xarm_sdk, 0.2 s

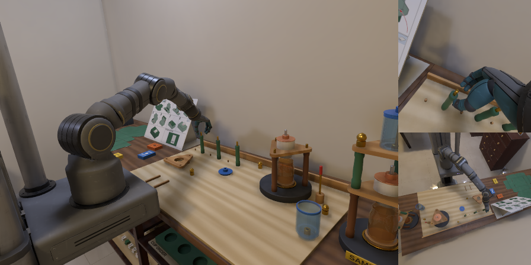R 664 288 127, 7 28 -96, 97 -24 0, 31, tips 13 17 104, 18 61 105, 4 61 106. Base. Camera -94 -618 492, 60 74 -30, 76 -65 -8
arm.set_servo_cartesian([663.7, 288.4, 127.3, 180.0, -16.9, 76.3])
arm.set_gripper_position(328)
arm.move_thumb(12.6, 17.4, 104.3)
arm.move_index(17.8, 61.4, 105.4)
arm.move_middle(3.7, 60.8, 105.7)
base.move(0.0, 0.0, 0.0)

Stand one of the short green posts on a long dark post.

arm.set_servo_cartesian([666.1, 297.0, 102.5, 179.8, -17.0, 76.4])
arm.set_gripper_position(243)
arm.move_thumb(12.5, 20.5, 104.4)
arm.move_index(17.8, 56.4, 105.4)
arm.move_middle(3.7, 54.8, 105.7)
base.move(0.0, 0.1, 0.0)
